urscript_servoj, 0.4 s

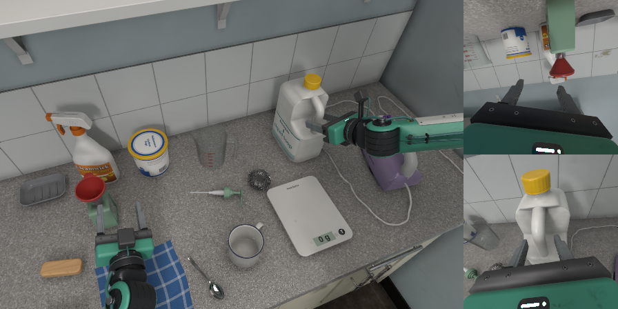R joints 81 40 -102 101 13 -50 -92, 746 -154 1085, 87 16 -48, 18 -98 0, 55. L joints 1 44 -7 107 -11 -17 35, 661 423 1077, 100 -5 -4, 6 94 32, 72. Torso joints 783. Camera 251 330 1717, 57 -25 -78, -37 -93 3
servoj([1.4224, 0.7036, -1.7863, 1.7653, 0.2354, -0.8712, -1.6117]) # right
rq_move(128) # right
servoj([0.0113, 0.7606, -0.1242, 1.8604, -0.1846, -0.2992, 0.6061]) # left
rq_move(89) # left
set_torso([0.783])

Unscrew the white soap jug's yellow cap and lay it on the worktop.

servoj([1.4135, 0.6903, -1.7851, 1.7358, 0.2243, -0.8571, -1.6082]) # right
rq_move(240) # right
servoj([0.4312, 1.0092, -0.6191, 2.0833, 0.0929, -0.8433, 0.1577]) # left
